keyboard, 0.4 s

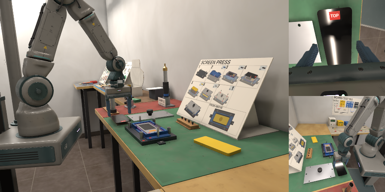R -130 239 1063, 0 100 0, -94 0 -35, 87. Base. Camera 283, -1 16 99, 100 6 0

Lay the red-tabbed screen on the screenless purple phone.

> a1 f15
